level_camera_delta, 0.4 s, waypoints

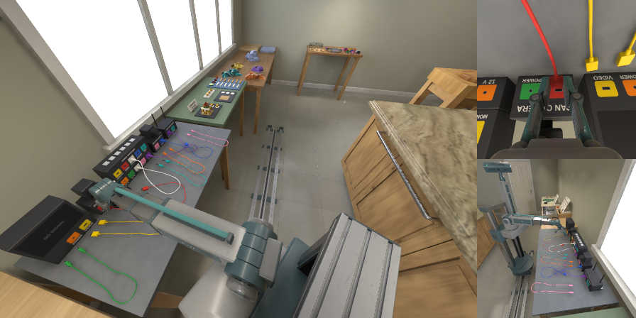R -651 746 381, -49 87 13, -25 0 -97, 20. Base. Camera 805, 0 73 69, 100 0 0

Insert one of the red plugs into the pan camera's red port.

R492502500500500500480 B500501500
